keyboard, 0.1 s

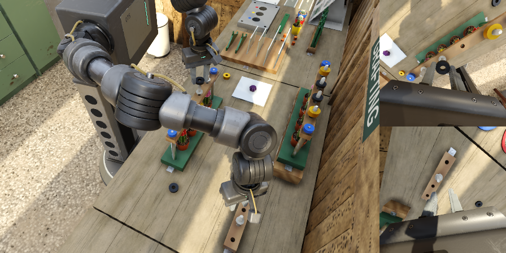R 133 710 292, 0 100 1, -95 0 -31, 28. L 32 602 695, 0 100 0, -95 0 -32, 33. Camera 847, 0 78 63, 100 0 0

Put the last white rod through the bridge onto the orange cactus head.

R> d3 f3 s4 L> s1 x32
